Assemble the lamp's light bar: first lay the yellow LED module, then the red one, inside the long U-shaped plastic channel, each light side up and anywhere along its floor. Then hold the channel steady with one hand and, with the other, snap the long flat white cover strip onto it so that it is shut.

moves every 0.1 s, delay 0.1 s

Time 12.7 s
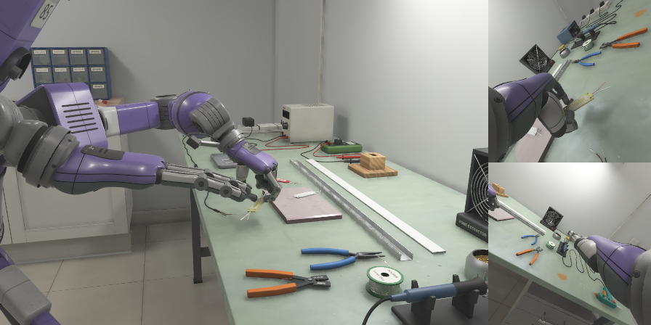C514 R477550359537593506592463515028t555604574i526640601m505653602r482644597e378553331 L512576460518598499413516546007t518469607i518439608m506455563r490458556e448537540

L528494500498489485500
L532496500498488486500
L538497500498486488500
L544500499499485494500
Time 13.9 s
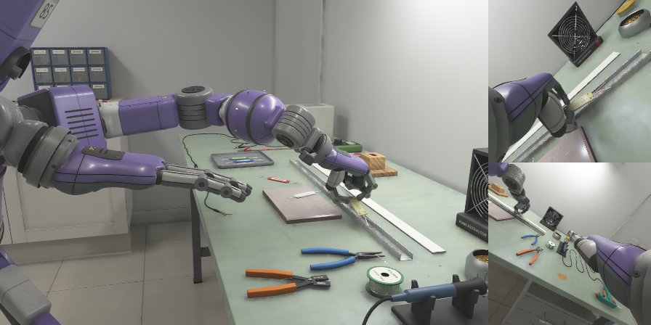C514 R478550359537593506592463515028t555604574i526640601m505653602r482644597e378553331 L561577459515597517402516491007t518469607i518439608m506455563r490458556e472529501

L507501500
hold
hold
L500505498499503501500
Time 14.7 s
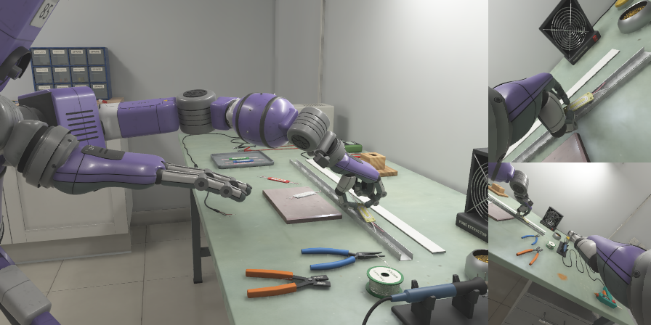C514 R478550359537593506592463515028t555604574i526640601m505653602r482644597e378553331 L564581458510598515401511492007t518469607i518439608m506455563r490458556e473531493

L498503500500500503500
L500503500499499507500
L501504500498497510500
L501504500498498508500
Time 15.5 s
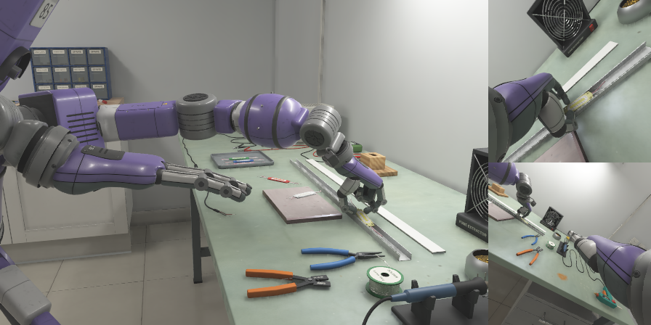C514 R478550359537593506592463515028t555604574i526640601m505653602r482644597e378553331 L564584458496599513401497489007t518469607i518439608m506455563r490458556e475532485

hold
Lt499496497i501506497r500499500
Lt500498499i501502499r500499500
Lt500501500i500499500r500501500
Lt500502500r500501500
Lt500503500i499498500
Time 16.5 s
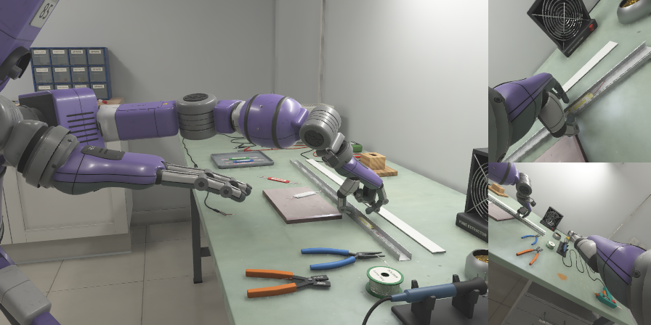C514 R478550359537593506592463515028t555604574i526640601m505653602r482644597e378553331 L564584459496599513401497489017t517476607i517432608m506456567r490459559e475532485

Lm500500504
L500499500t500500499r500500503
L500496500
L500492500m500500501r500500501
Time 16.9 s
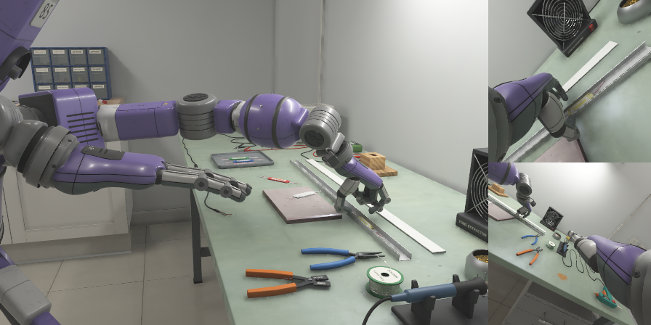C514 R478550359537593506592463515028t555604574i526640601m505653602r482644597e378553331 L564584459496599513401497489024t517480607i517427608m506457573r490460565e475532485

L500487498499500499500
L501484493498499498500
L502487483495498496500
L503494473492497495500
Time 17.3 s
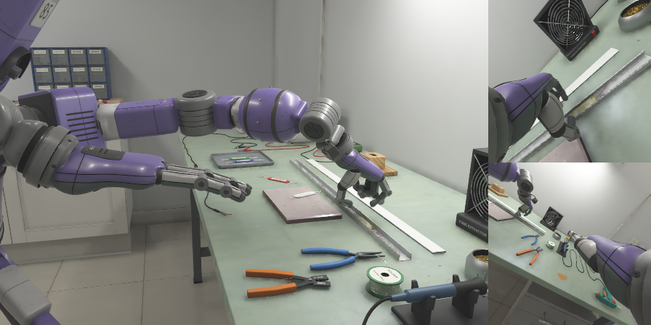C514 R477550359537593506592463515028t555604574i526640601m505653602r482644597e378553331 L564579457497599511401499489024t517480606i517427608m506457574r490460566e474530485

L503507475492497495500
L502518482495498496500
L501521492497499498500
L501518497
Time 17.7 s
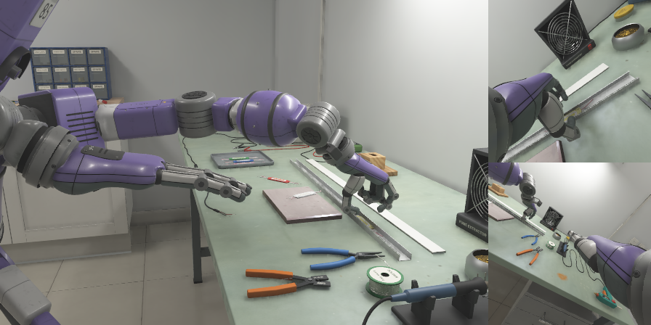C514 R477550359537593506592463515028t555604574i526640601m505653602r482644597e378553331 L565581447504600502401504485024t517480606i517427608m506457574r490460566e475532483

L500514501
L500510500
L500505500
hold
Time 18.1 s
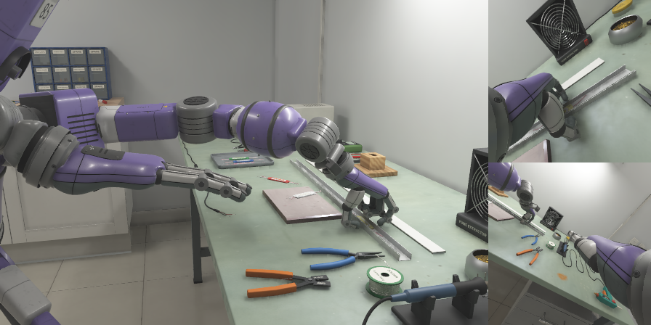C514 R478550359537593506592463515028t555604574i526640601m505653602r482644597e378553331 L565587447504600500401504485024t517480606i517427608m506457574r490460566e475534483

hold
hold
Lt500496500i500505500
hold
Lt500495500i500505500
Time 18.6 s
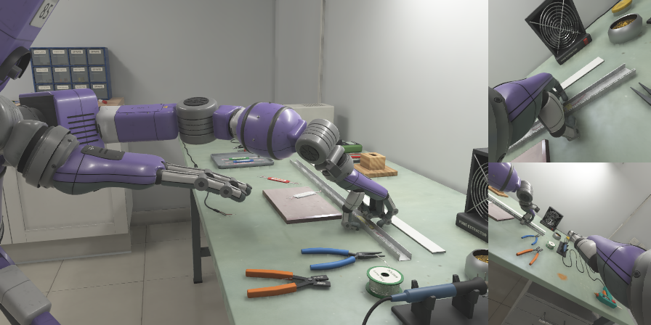C514 R478550359537593506592463515028t555604574i526640601m505653602r482644597e378553331 L565587447504600500401504485020t517478606i517429608m506457574r490460566e475534483

Li501505500
Li501505500
Lt501498500i501505500
Lt501497500i501505500
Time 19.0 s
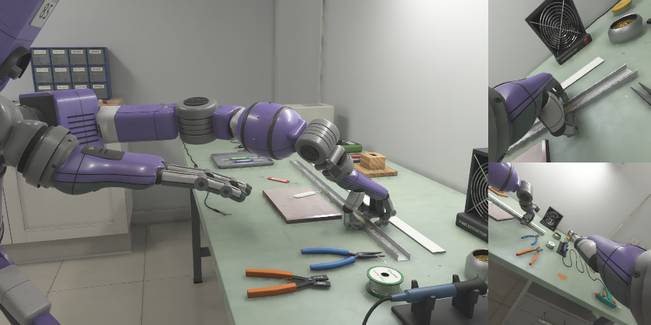C514 R478550359537593506592463515028t555604574i526640601m505653602r482644597e378553331 L565587447504600500401504485013t517474607i518435608m506457574r490460566e475534483

Lt501496500i500501500
Lt500499499i500502499m500500499
Lt500497498i500504497m500500497r500500497
Li501505497
Lt500496499i501506498m500500497r500500497
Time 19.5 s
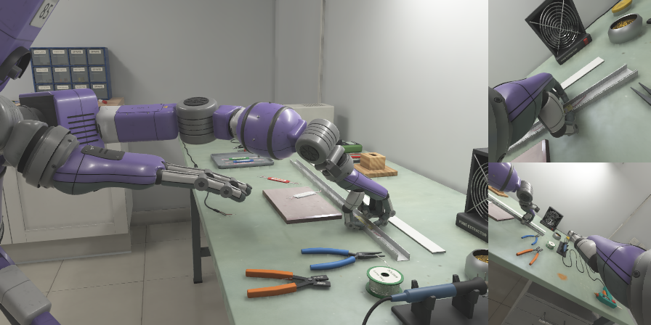C514 R478550359537593506592463515028t555604574i526640601m505653602r482644597e378553331 L565587447504600500401504485011t517472606i518437608m506457572r490460564e475534483

Lm500500497r500500497
Lm500500497
Lt500497498m500500497r500500497
L500500502
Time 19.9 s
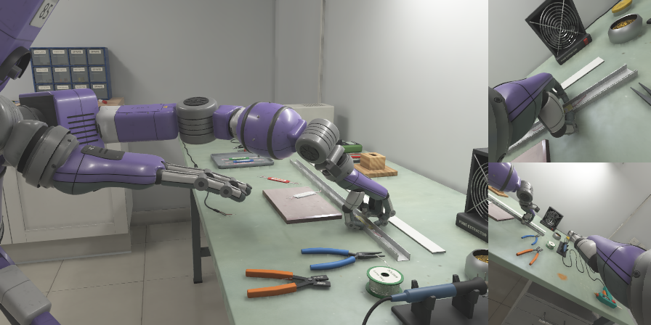C514 R477550359537593506592463515028t555604574i526640601m505653602r482644597e378553331 L565587447504600500401504485010t517472607i518437608m506457569r490460561e475534483

L499500506m500500497r500499497
L497500510
L495500513500502500500m500500497r500499498
L493500512500503500500e497502523
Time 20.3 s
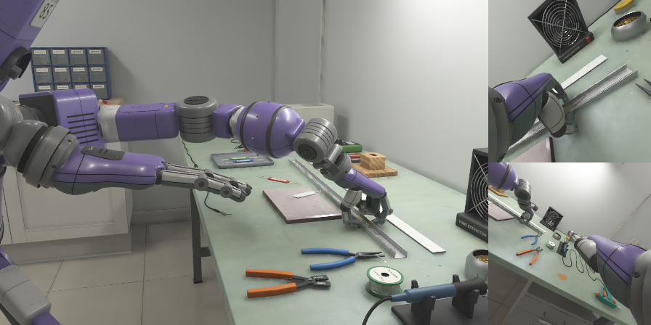C514 R478550359537593506592463515028t555604574i526640601m505653602r482644597e378553331 L564587449504600501401504485010t518472607i518437608m506457565r490459557e475534486

L492500511500503500500
L492500508500504500500t499497498m500499499r500499499
L492500506500504500500
L493500504500503500500
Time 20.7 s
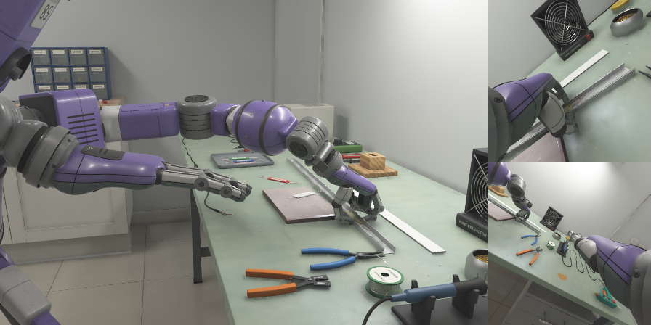C514 R477550359537593506592463515028t555604574i526640601m505653602r482644597e378553331 L561587454504600500401504490010t518472607i518437608m506456563r490458556e474534495

L496500502500502500500
L498500500500502500500
hold
hold
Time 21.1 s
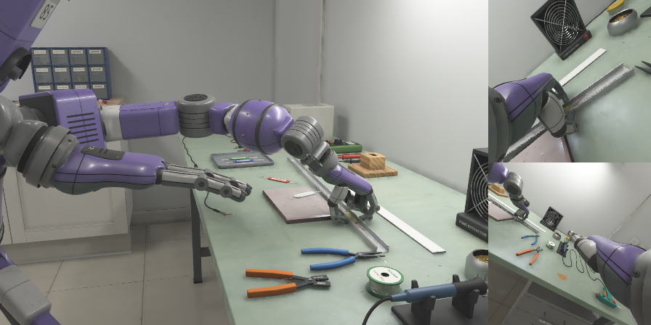C514 R478550359537593506592463515028t555604574i526640601m505653602r482644597e378553331 L560587454505600500400505493011t518472607i518437608m506456563r490457556e473534499

hold
L500500500500501500500
L499500500500503500500
L499500500500504500500
L500500500500505500500
L500501500500504500500
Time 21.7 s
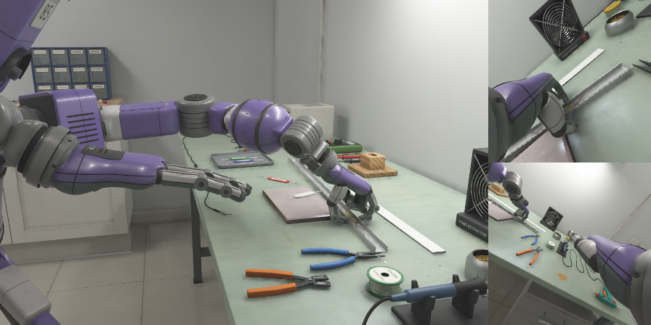C514 R477550359537593506592463515028t555604574i526640601m505653602r482644597e378553331 L559587455505600500400505497011t518472607i518437608m506456563r490457556e472534500

L500501500500503500500
L500500500500502500500
hold
hold
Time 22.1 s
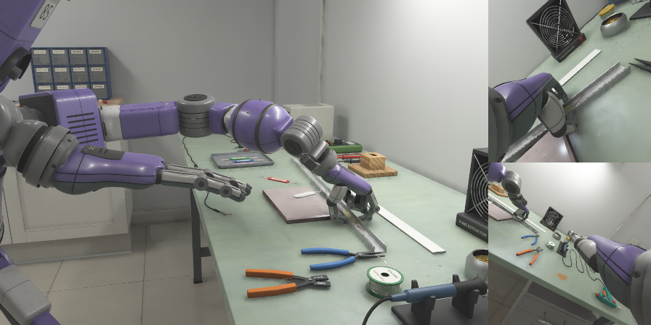C514 R477550359537593506592463515028t555604574i526640601m505653602r482644597e378553331 L559587454505600500400505501011t518472607i518437608m506456563r490457556e472534500

L500500500500501500500
L499501500500502500500
L499501500500502500500
L500500500500502500500t497497498r500499500
L500500500500502500500
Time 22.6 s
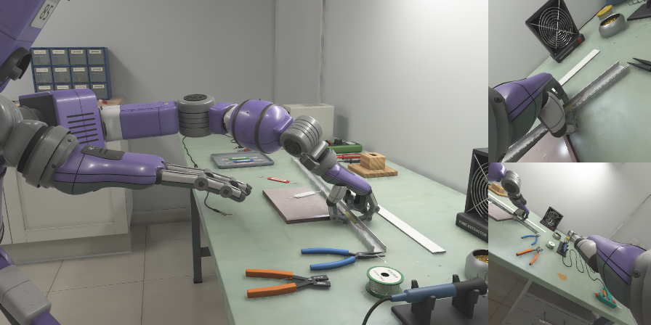C514 R477550359537593506592463515028t555604574i526640601m505653602r482644597e378553331 L559587454505600500400505503011t519472607i518436608m506456563r490457556e472534501

L500501500500502500500
hold
hold
Lt498498499i501505498
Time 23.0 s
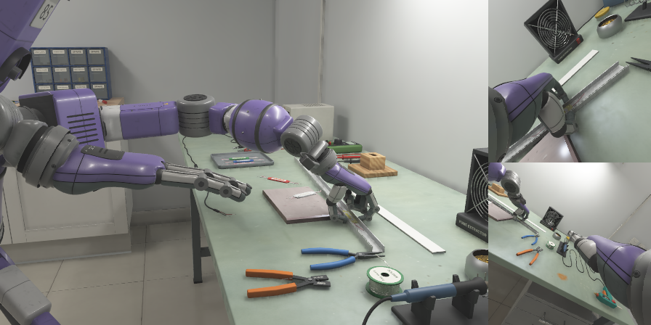C514 R477550359537593506592463515028t555604574i526640601m505653602r482644597e378553331 L559587454505600500400505505011t518472607i518436608m506456563r490457556e472534501

Lt499499499i500502499
L500500500t500501500i500499500
Lt500502500i500499500
Lt500503500i500498500
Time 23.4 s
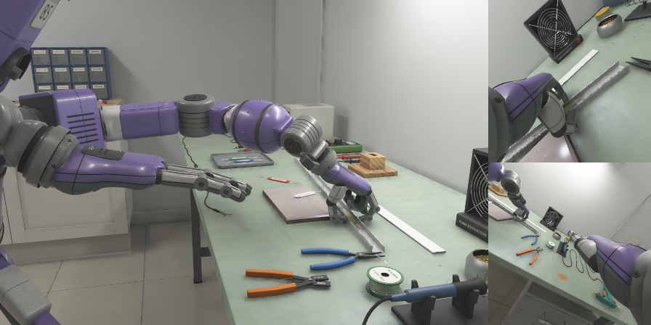C514 R478550359537593506592463515028t555604574i526640601m505653602r482644597e378553331 L559587454504600500400504505012t518472607i517435609m506456563r490457556e472534501

Li500498500
Lt499505500i499494500m500500502r500501501
Li499494499m500501506r500502505
Lt499502500i500496499m500502507r500501505
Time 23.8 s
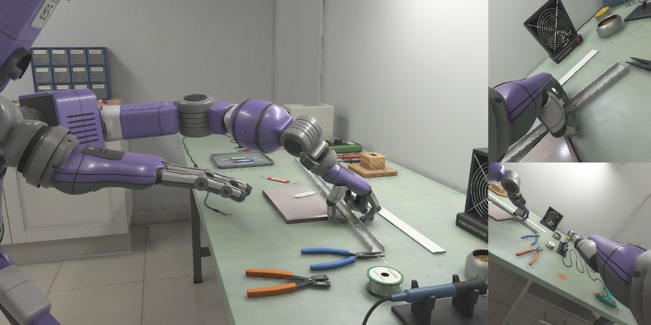C514 R478550359537593506592463515028t555604574i526640601m505653602r482644597e378553331 L559587454505600500400505505019t518477607i517430609m506456564r490457557e472534501

Lm500501507r500501505
Lm500500505r500501505
Lm500499503r500501504
L500499500m500499502r500501503
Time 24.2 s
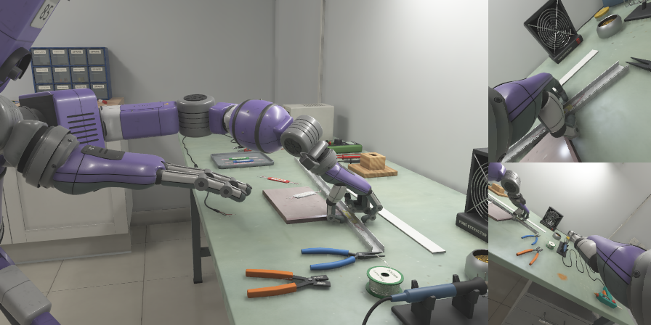C514 R478550359537593506592463515028t555604574i526640601m505653602r482644597e378553331 L559587454505600500400505505020t517478607i517428608m506457573r490459564e472534501

L500495500
L500491500
L499486500
L498481502500499500500
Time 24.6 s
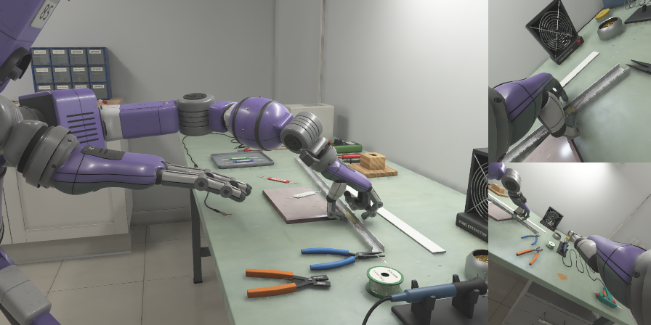C514 R478550359537593506592463515028t555604574i526640601m505653602r482644597e378553331 L559585455504600500400504505021t517478607i517428608m506456574r490460566e472533501

L494477511500496498500
L488476521500493496500
L480479533499489495500
L475484540499486494500
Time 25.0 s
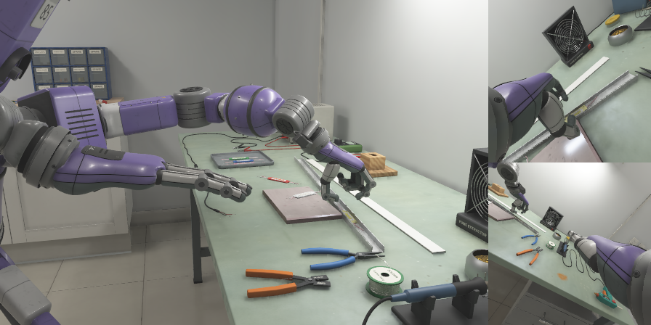C514 R478550359537593506592463515028t555604574i526640601m505653602r482644597e378553331 L556575461509600500400509498021t517478607i517428608m506456574r490460566e470530507

L473489544499485493500
L473492544500484493500
L473495545500484494500
L473497545499484494500
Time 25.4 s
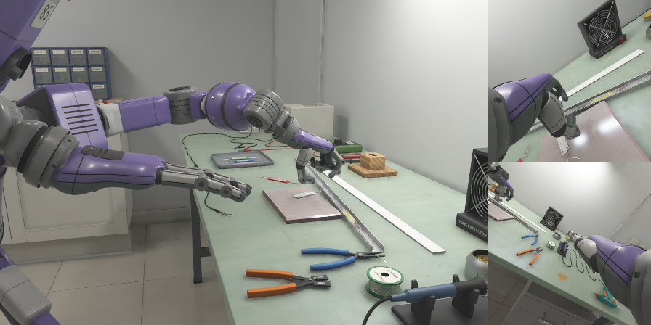C514 R477550359537593506592463515028t555604574i526640601m505653602r482644597e378553331 L545570479519598502405519476021t517478607i517428608m506456574r490460566e460531525

L473499546499484493500
L473500545500484493500
L473502545500484494500
L473503545500484494500
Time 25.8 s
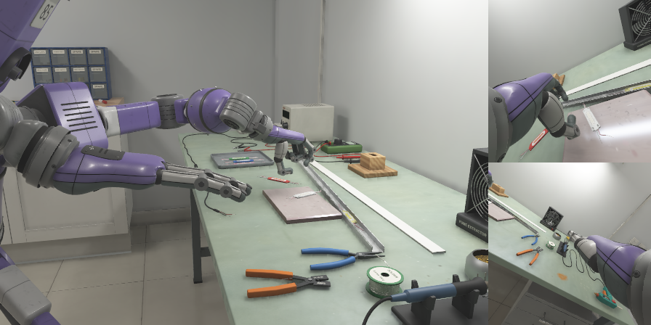C514 R478550359537593506592463515028t555604574i526640601m505653602r482644597e378553331 L534569499529596505416528454021t517478607i517428608m506456574r490460566e448536539

L473504545500484493500e470512521
L473504545499484493500e469510519
L474504544499484493500
L474505543500484494500
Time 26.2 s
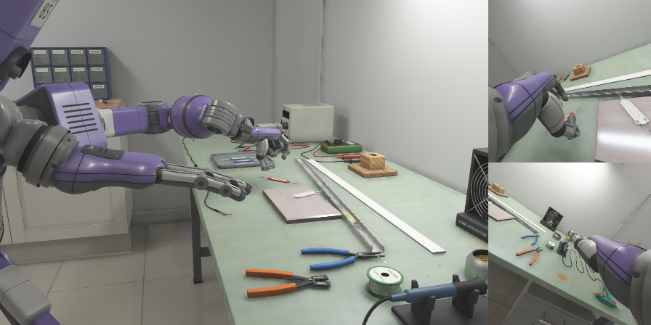C514 R477550359537593506592463515028t555604574i526640601m505653602r482644597e378553331 L523571519537592512432535436021t517478607i517428608m506456574r490460566e435542548

L478503536500487494500
L484502527500490496500
L491502516500494498500
hold
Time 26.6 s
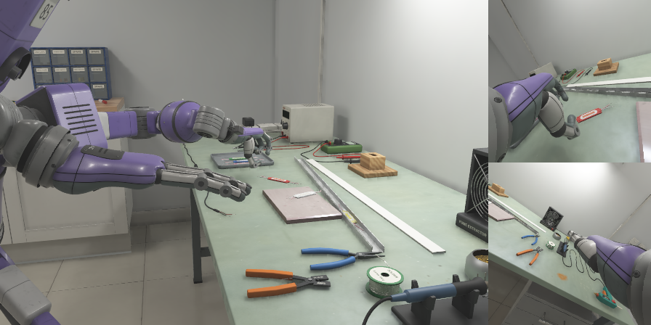C514 R477550359537593506592463515028t555604574i526640601m505653602r482644597e378553331 L515572533541589518448540425021t517478607i517428608m506456574r490460566e424547553

hold
hold
hold
L504504502497500506500
L509508503494500512500
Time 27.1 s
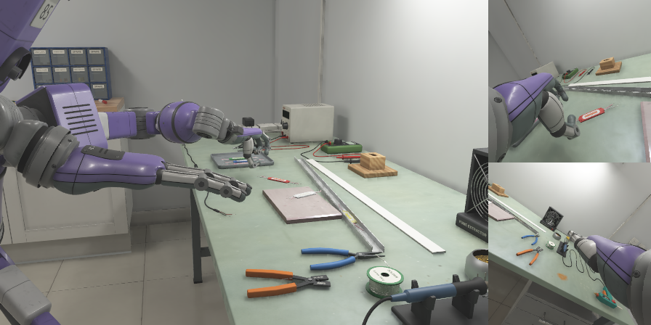C514 R478550359537593506592463515028t555604574i526640601m505653602r482644597e378553331 L515572534541589518448540424021t517478607i517428608m506456574r490460566e423547553

L511509503493500515500
L511509503493500515500
L511510503493500515500
L510512503493499514500
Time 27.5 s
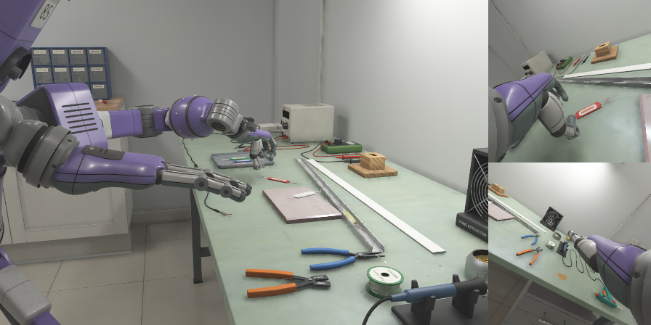C514 R477550359537593506592463515028t555604574i526640601m505653602r482644597e378553331 L518576535522597510442521421021t517478607i517428608m506456574r490460566e429545551

L509514503494499513500
L508517503495500511500
L505517502496500507500
L502515501498500503500
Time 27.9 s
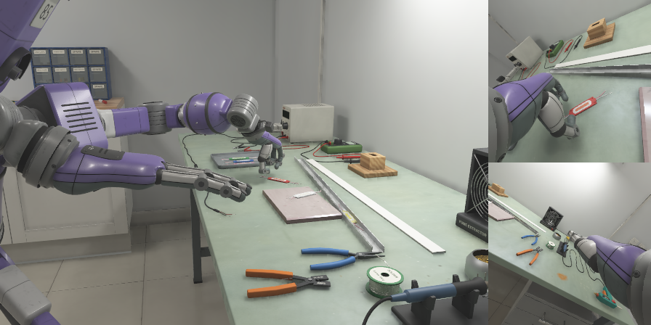C514 R477550359537593506592463515028t555604574i526640601m505653602r482644597e378553331 L522582535503600501440503420021t517478607i517428608m506456574r490460566e437542547

L500512500
L500508499
L500505500
hold
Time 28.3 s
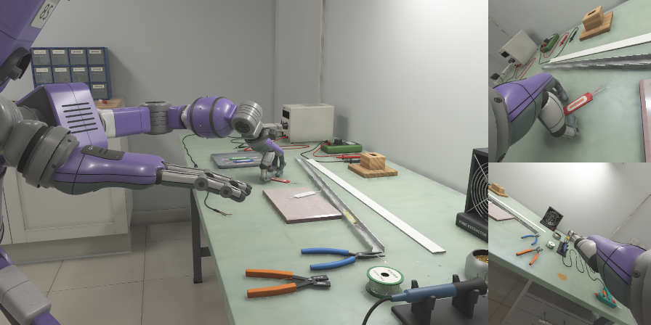C514 R477550359537593506592463515028t555604574i526640601m505653602r482644597e378553331 L522587536500600500440500420021t517478607i517428608m506456574r490460566e437542547

hold
Lt500497499i500503500
Lt500495499i500505500
hold
Lt500497500i500505500
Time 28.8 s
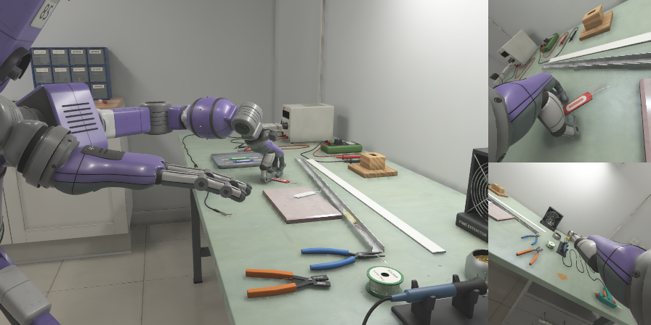C514 R478550359537593506592463515028t555604574i526640601m505653602r482644597e378553331 L522588536500600500440500420017t517475606i517431607m506456574r490460566e437542547

Li500505500
Lt500498500i500505500
Lt500498500i500505500
Lt500497500i500505500
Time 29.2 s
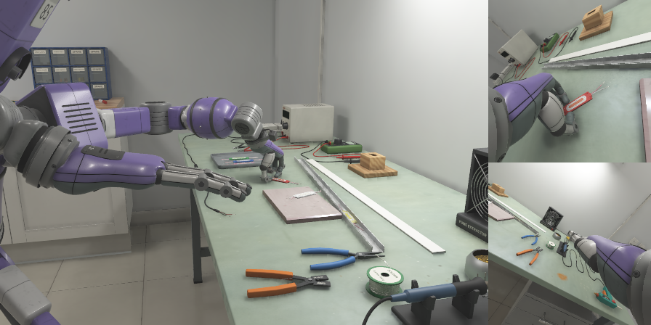C514 R478550359537593506592463515028t555604574i526640601m505653602r482644597e378553331 L522588536500600500440500420010t517472606i518437608m506456574r490460566e437542547

Lt500497500i500505500
Lt500501500i500501500
Lt501497498i501503498m500500499r500500499
L500502500t501494497i501505496m500500497r500500497
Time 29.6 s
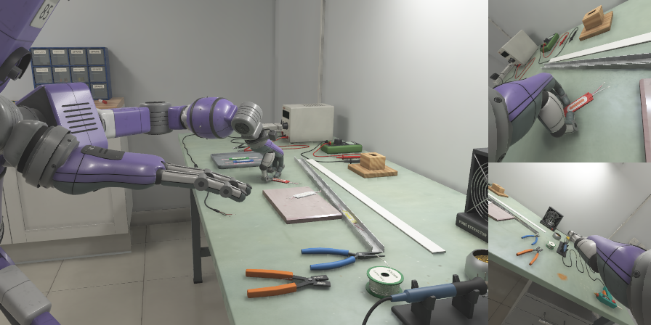C514 R477550359537593506592463515028t555604574i526640601m505653602r482644597e378553331 L522588536500600500440500420008t517471607i518440608m506456574r490460566e437542547

Lt501492497i501507496
L500501500t500494497m500500497r500500497
Lm500500497r500500497
Lm500500497
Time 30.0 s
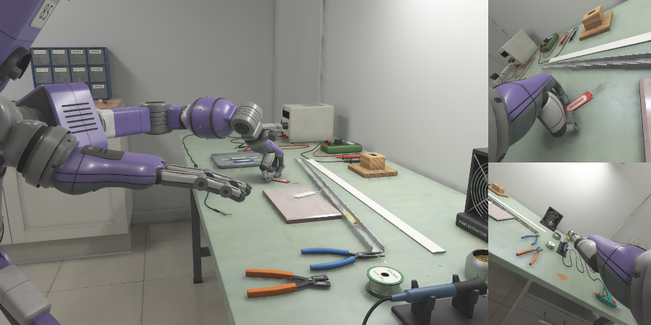C514 R477550359537593506592463515028t555604574i526640601m505653602r482644597e378553331 L522588535500600500440500420007t518469606i518439608m507456570r490460562e437542547

Lm500500497r500500497
hold
Lm500500497r500499497
hold
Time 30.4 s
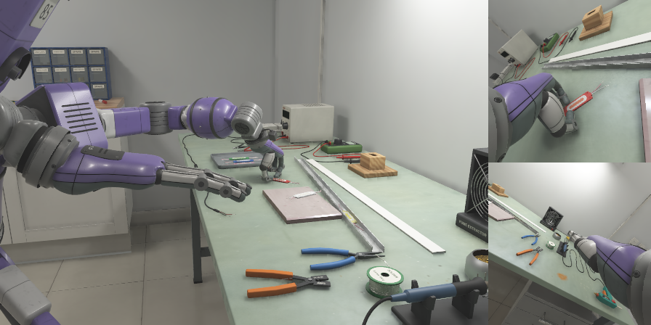C514 R477550359537593506592463515028t555604574i526640601m505653602r482644597e378553331 L522588535500600500440500420007t518469606i518439608m507456567r490460559e437542547

L500497500m500500497r500499498
L501492500
L503485500501502499500
L505480500503505497500m500499499r500498499
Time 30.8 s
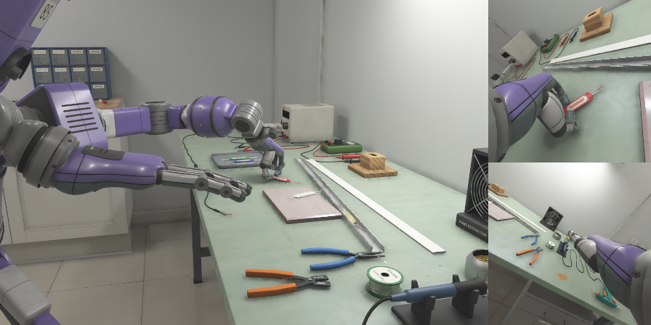C514 R478550359537593506592463515028t555604574i526640601m505653602r482644597e378553331 L522586535500600500440500420007t518469607i518439608m507456564r490459556e438542547

L509479501506509495500
L514480502507512493500
L517483502508514493500
L517488502508514493500
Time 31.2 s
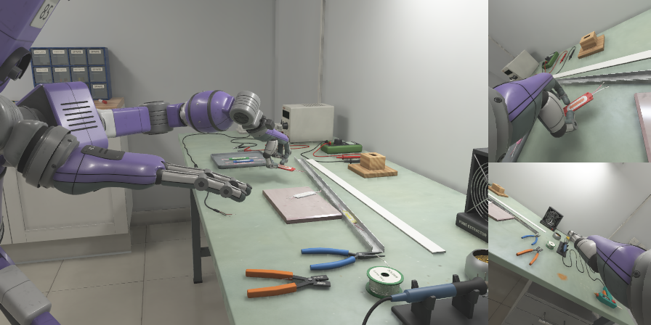C514 R478550359537593506592463515028t555604574i526640601m505653602r482644597e378553331 L527577536509599507429511430007t518469607i518439608m507455563r490457556e437542547

L517493503508514493500
L517495503508515494500
L519497503507516497500
L521500503506517500500
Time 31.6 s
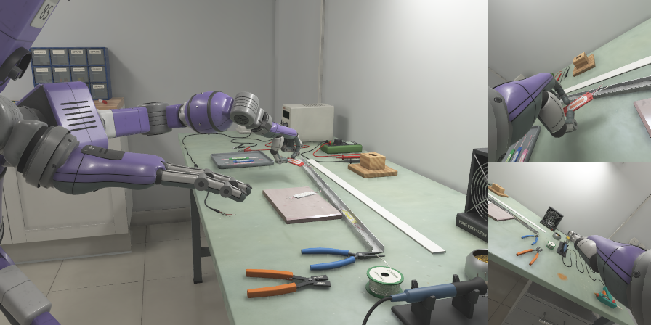C514 R477550359537593506592463515028t555604574i526640601m505653602r482644597e378553331 L535574537520597516418525449007t518469607i518439608m507455563r490457556e436543548

L521503503504517503500
L521505504503517505500
L521506504503517506500
L521507504503516507500
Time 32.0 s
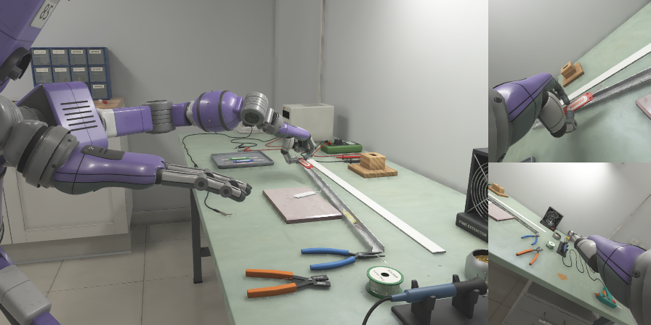C514 R477550359537593506592463515028t555604574i526640601m505653602r482644597e378553331 L544575539519597517406523473007t518469607i518439608m507455563r490457556e439541546

L520507503502515507500
L518505503502514507500
L511503502501509504500
hold
